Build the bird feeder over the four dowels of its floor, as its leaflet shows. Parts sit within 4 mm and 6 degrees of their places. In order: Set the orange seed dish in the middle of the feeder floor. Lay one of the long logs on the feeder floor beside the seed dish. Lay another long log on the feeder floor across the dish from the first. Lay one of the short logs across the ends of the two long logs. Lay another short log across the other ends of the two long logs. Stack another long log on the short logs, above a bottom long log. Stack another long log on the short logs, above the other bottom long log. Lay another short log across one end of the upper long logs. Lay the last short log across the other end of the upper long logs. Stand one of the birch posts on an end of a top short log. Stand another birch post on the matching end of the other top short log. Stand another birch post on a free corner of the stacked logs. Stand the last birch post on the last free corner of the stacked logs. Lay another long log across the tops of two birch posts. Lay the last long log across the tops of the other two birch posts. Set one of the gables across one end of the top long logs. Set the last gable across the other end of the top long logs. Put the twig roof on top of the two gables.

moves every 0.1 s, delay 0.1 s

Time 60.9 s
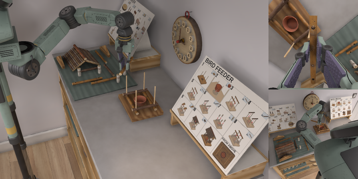C535 R489692577499600500404499529014e416647628

R534502483500481499500
R533502483501481499500
R533502483501481499500
R534504483500481499500
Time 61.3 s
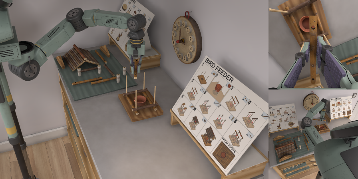C535 R503693570499600500400499501014e427647617

R532507485500482499500
R529509486500484499500
R523508489500487499500
R517507492500491499500
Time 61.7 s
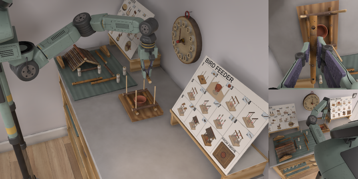C535 R516695564500600500403500475014e437649605

R510505495500494499500
hold
R501500500
hold
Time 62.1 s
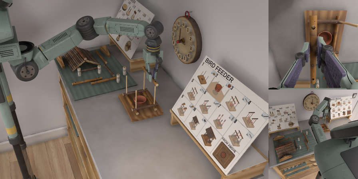C535 R521697561500600500406500466014e441651600

hold
R500504501500500501500
R501509501
R501513501
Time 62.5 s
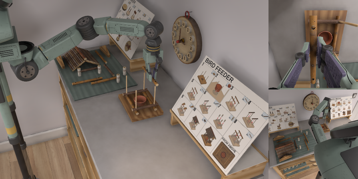C535 R521697561500600500406500466014e441651600

R500514500
R500520500
R500529500
R500538500e500512508
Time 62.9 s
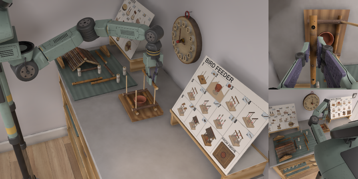C535 R522704561500600500406500466014e441654601

R500543500
R500540500
R500534500
R500523500
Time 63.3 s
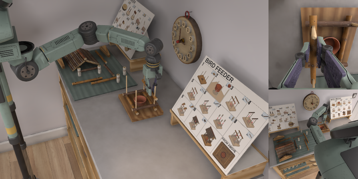C535 R522720561500600500406500466014e442660604

R500514500
hold
R500502500
hold
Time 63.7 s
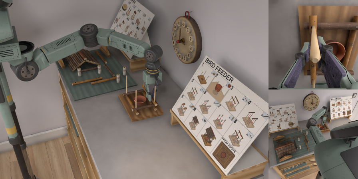C535 R522727561500600500406500466014e443663605

hold
R500500500501500500510
R500500500501500500507
hold
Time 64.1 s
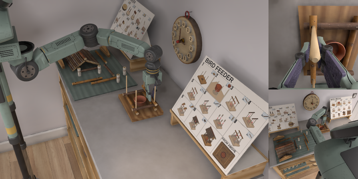C535 R522727562500600500406500466015e443663605

R500500500
R500496500
R500488500
R500475500
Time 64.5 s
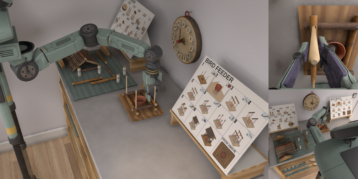C535 R522727561500600501406500466021e443663605

R498461501
R493453504500503500500
R485451509500507500500
R477454513500511500510
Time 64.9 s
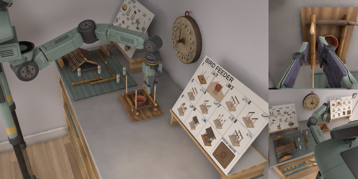C535 R521712562500600500406500467021e441656604

R470458517500514501500
R464465520500517501500
R461474521500518501500e473496531
R460483523500518501500e472504534
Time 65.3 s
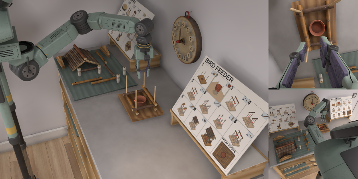C535 R509695569500600500401500486031e431647613

R460494523500518501500
R458501524500520501500
R458505523499520501500
R458509524499519501500
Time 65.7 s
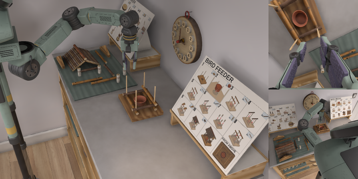C535 R492690578501600501401501513031e418648627

R458515524500519501500
R459521523500519501500e461512526
R459527523500519501500e459513524
R460529522500519501500e460520523
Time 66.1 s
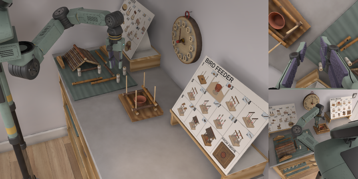C535 R474696588501600500408501539031e401653639

R460530522500519501500
R460530523500519501500
R459530523500518501500
R459529523500518501500
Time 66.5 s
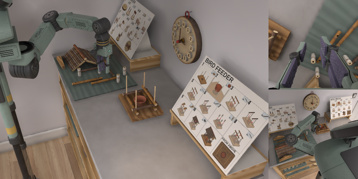C535 R457708597501600500422500563031e384663648

R459530523500519501500
R461529522500518501500e450525505
R461529522500518501500e448518500
R464526520500517501500e451517497
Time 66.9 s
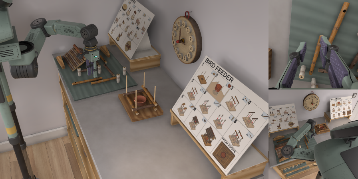C535 R440721607501600500442500581031e363675652

R468522517500515501500e458517495
R476517513500511500500
R485511509501507500500
R492506505501504501500
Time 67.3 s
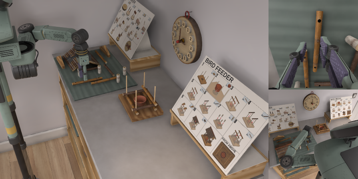C535 R427730614501600500460501592031e345682650

R497502502
hold
hold
R500504500
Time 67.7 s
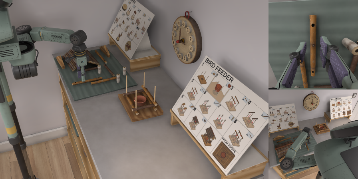C535 R425732615500600500463500593031e342683649

R500509500
R499512500
R500512500
R500510499
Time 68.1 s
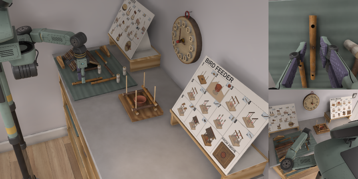C535 R425735615500600500463499593031e342684649

R500507500
R500503500
hold
hold
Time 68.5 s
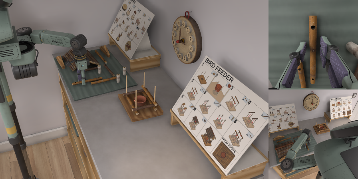C535 R425738615500600500463499593031e342686649

R500500500499500500477
hold
hold
hold
R500501500
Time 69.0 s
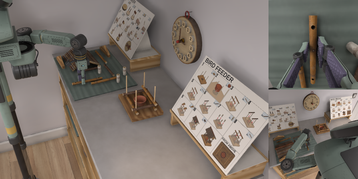C535 R425738615500600500463500593016e341686649

hold
hold
hold
R501492499500499500500
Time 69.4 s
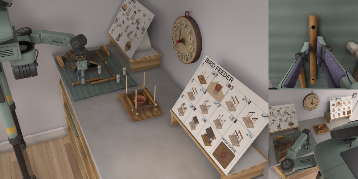C535 R425738615500600500463500593014e342686649

R503482497500498500500
R511470491500494500500
R519465484500488500500
R527467477500483500500
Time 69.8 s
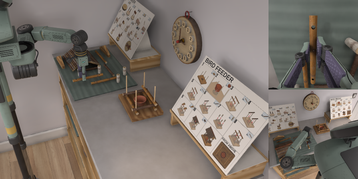C535 R428729612500600500457500591014e345682650

R531475474500481500500
R533479472500481500500
R533480472500480499500
R533480472500480499500
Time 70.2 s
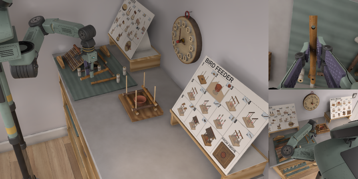C535 R441718602499600500435499576014e364670651

R533480472500480499500
R532480472500480500500
R532479472500480500500
R533479472499480499500
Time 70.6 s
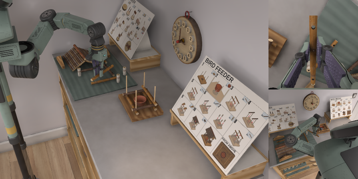C535 R454710590499600501416499554014e383659647

R533480472499480499500
R532480473500480499500e538487480
R533480472500480499500e540494479
R533480472500480499500e537491476
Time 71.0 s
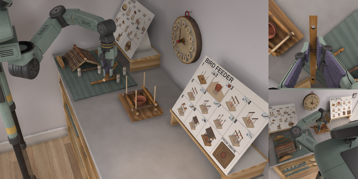C535 R468701578500600500404500527014e399651639

R533481472500480500500e535487473
R533483471500480499500e537495473
R532488472500480499500e536501474
R532496473500480499500
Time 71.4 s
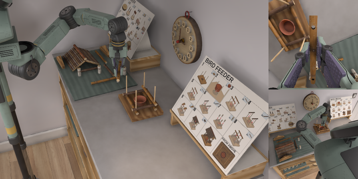C535 R482694567500600500400500499014e415648629

R532503473500481499500
R528508476500484499500
R524509480500486499500
R516508487500490499500
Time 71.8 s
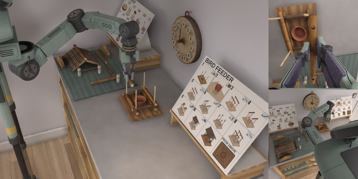C535 R494695556500600500404500473014e428648617

R510505492500494500500
R504503496500497500500
hold
R500500500
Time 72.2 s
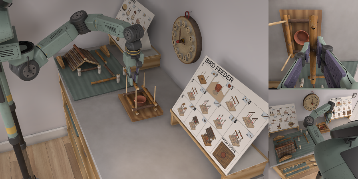C535 R498697553500600500406500465014e432648613

hold
hold
R500504500
R500509500
R500513500
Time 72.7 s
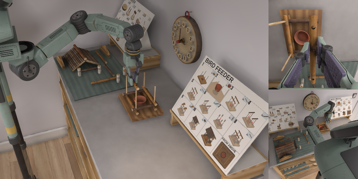C535 R498697553500600500406500465014e432648613

R499514500
R499520500
R500528500
R501537500
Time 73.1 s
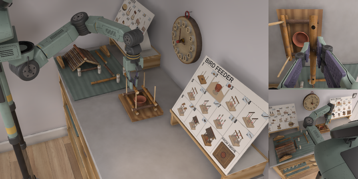C535 R498704553500600500406500465014e432651614

R500543500
R499542500
R500534501
R500523501
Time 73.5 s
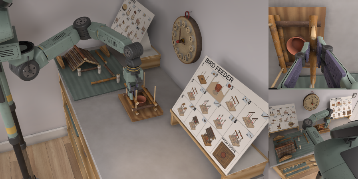C535 R498720553500600501406500465014e434659616

R500514500
R500507500
hold
R500501500500500500500
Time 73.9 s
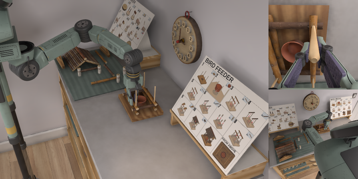C535 R498727553500600500406500465014e434662617

hold
R500501500500500500510
R500501500500500500507
hold
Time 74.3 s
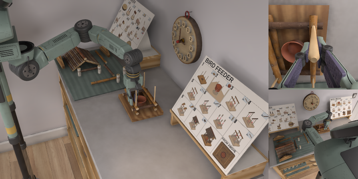C535 R498727553500600500406500465015e434662617

hold
R500498500
R500492500
R500482500
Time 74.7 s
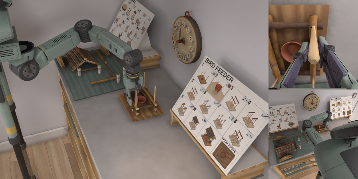C535 R498727553500600500406500465021e434662617

R499468502
R498455504
R496450511
R494450517500499500510
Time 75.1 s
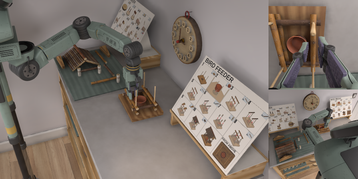C535 R498715554500600500406500465021e432656617

R491453523
R489457529500499500500
R486468538500498500500
R483481545500498501500
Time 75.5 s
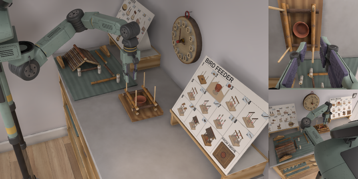C535 R494695563501600500407501464031e425648620

R481496549500498501500
R481507549
R482517549500498500500
R483522546500498501500
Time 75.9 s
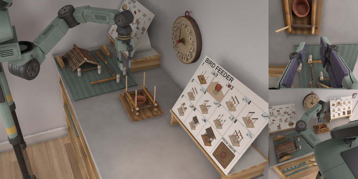C535 R487692582501600500408501462031e411647631

R483526546501498501500
R483527545
R482528544500498500500
R483528543
